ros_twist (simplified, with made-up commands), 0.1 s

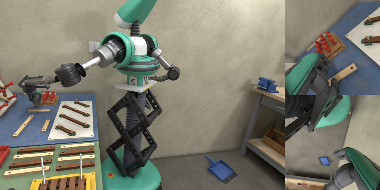R -55 -262 -18, -94 -18 -28, 29 -4 -95, 96, tips 15 -12 123, 21 106 124, 4 106 125, -13 107 122, -28 104 102. L 487 383 37, 3 -2 -100, -62 79 -3, 17, tips 17 -24 107, 17 -69 108, 6 -44 74, -10 -40 66, -22 -39 59. Base. Camera -528 1099 557, 36 -87 -34, -91 -41 9

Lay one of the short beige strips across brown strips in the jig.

right_twist: {linear: {x: 0.000, y: 0.000, z: 0.000}, angular: {x: 0.00, y: 0.00, z: 0.00}}
right_gripper: {position: 0.096}
right_thumb: {thumb_x: 0.000, thumb_y: 0.000, thumb_z: 0.000}
right_index: {index_x: 0.000, index_y: 0.000, index_z: 0.000}
right_middle: {middle_x: 0.000, middle_y: 0.000, middle_z: 0.000}
right_ring: {ring_x: 0.000, ring_y: 0.000, ring_z: 0.000}
right_little: {little_x: 0.000, little_y: 0.000, little_z: 0.000}
left_twist: {linear: {x: -0.004, y: 0.000, z: -0.031}, angular: {x: 0.00, y: 0.00, z: 0.00}}
left_gripper: {position: 0.018}
left_thumb: {thumb_x: 0.000, thumb_y: 0.000, thumb_z: 0.000}
left_index: {index_x: 0.000, index_y: 0.000, index_z: 0.000}
left_middle: {middle_x: 0.000, middle_y: 0.000, middle_z: 0.000}
left_ring: {ring_x: 0.000, ring_y: 0.000, ring_z: 0.000}
left_little: {little_x: 0.000, little_y: 0.000, little_z: 0.000}
cmd_vel: {linear: {x: 0.000, y: 0.000}, angular: {z: 0.00}}
